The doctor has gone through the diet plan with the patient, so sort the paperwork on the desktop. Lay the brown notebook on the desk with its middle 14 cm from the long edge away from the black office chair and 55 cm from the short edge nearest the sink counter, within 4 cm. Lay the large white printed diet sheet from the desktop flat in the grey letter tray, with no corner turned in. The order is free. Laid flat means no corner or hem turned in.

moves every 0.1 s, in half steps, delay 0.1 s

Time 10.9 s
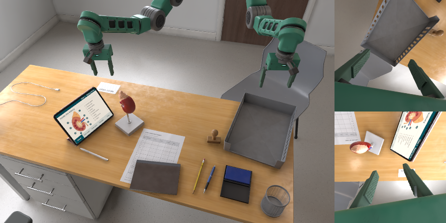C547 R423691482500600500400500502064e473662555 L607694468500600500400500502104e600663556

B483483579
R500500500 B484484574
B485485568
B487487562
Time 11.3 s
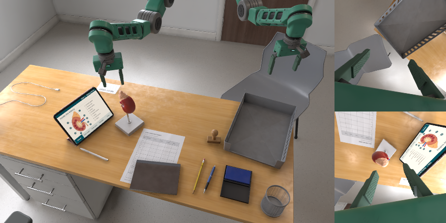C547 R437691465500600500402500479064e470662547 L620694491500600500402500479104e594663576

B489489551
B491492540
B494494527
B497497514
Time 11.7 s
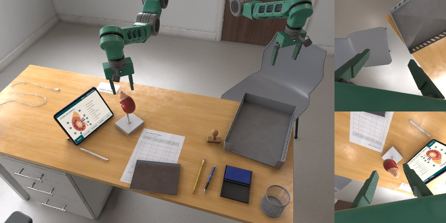C547 R447691457500600500405500468064e469662542 L625694506500600500405500468104e588663587

hold
hold
hold
hold
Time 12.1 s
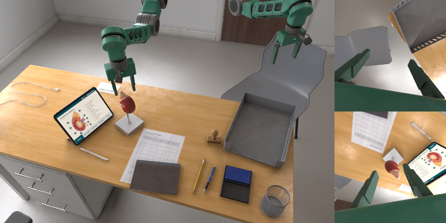C547 R447691456500600500406500467064e469662542 L625694506500600500406500467104e588663587

R508514483 L482508498498506500496
R516530462 L464518495494514501490
R527548440e497518456 L442530492491524502500e491516514
R534556425500502500500 L429534489489528502483
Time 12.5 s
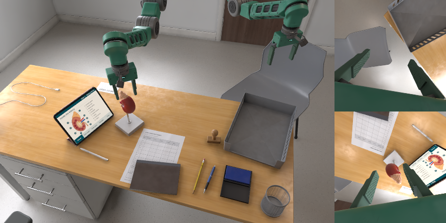C547 R451698448500600500406500467064e469665537 L617698505499600496402498478104e586666590

R540564418 L419538489487532501500
R538564416 L415540488485532501476
R538566414498502500500 L415542488485534501500
R538568414 L415542488485534503469
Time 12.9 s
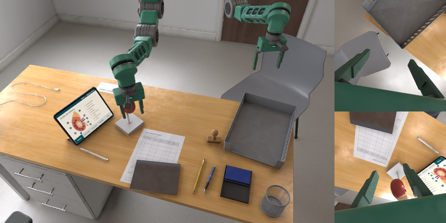C547 R457709433500600501405500468064e469668524 L602705503497599488400497498098e583673598

R540568416e507496438 L414540490487534503500
R540568416498502500500 L415540488487532503476
R540568414 L413540488487532501500
R538570416 L413540488485534501487
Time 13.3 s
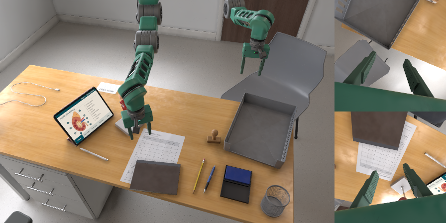C547 R465723416500600501405500469064e470667510 L585713502492598480402497521066e584677605

R534578425 L415538488485534503500
R530590437498502500500 L414540492487534503491
R522596455 L418536491487532503500
R515596468 L422536490489528502496
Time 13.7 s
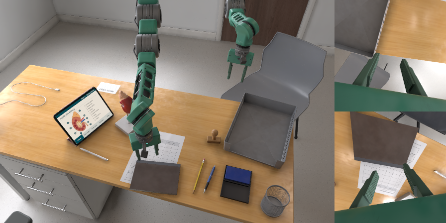C547 R470740403500600501405500470064e472662496 L568721500486595474410498544052e585680609

R507578485 L442526492491522502500
R503556495 L460518496494516501500
R500530498 L480510498496508501500
R500514500 L492504500
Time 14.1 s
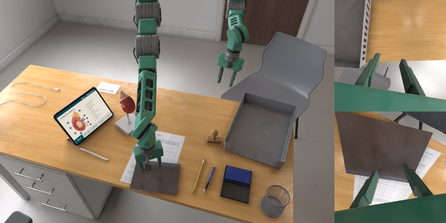C547 R471752401500600501404500470064e472659491 L559725499482594471416500554050e587681609

hold
hold
hold
R500506500
R500514500
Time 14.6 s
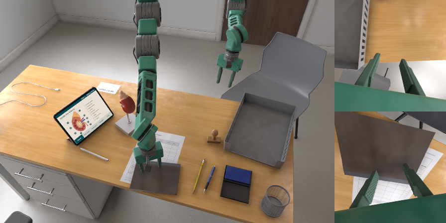C547 R471752401500600500405500470064e472659491 L559725499482594471416500554050e587681609

R500518500
R500514500
R502512502
R501512504
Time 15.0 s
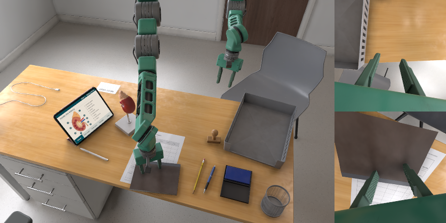C547 R471754401500600500404500470064e472658490 L559725499482594471416500554050e587681609

hold
hold
R518512520
R535512536
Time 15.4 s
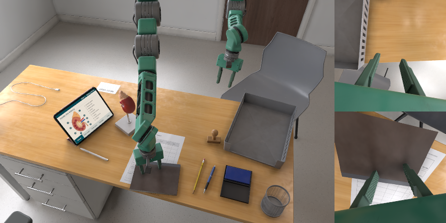C547 R473754401500600499404500470063e472659491 L558725498481594471416500554050e587681609

R552512562
R559512580
R556512593
R547512600
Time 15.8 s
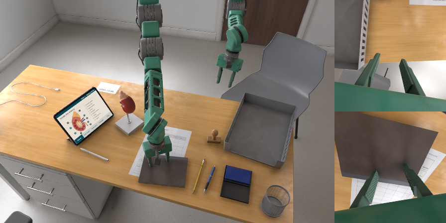C547 R484754415500600499404500470064e476672506 L559725499481594471416500554050e587681609

R539512606
R535512607
R533512607
R533512607502502500500 L497502504
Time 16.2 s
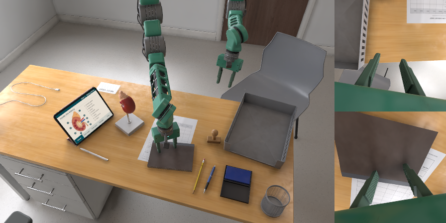C547 R490754432500600499404500470064e477681526 L559725499481594471416500554050e587681609

R531512607 L482510508
R532512609 L462520515
R530512609 L436532521
R531512607 L421540526
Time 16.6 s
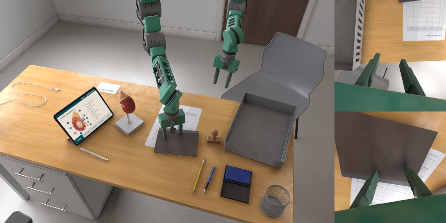C547 R496754451500600498404500471064e476685544 L552729501482594471416500554050e588682610

R530512609 L408546530
R531512607e477494581 L408548532e516504491
R529512604 L409550532e512504484
R527512596 L414556529e506506481
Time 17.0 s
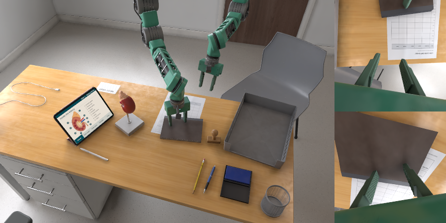C547 R503754470500600499404500471064e472685560 L533738507482594471416500554050e591683608

R522512580504502501500 L434568523
R516512561 L456576515
R509512537 L480568508
L493550505
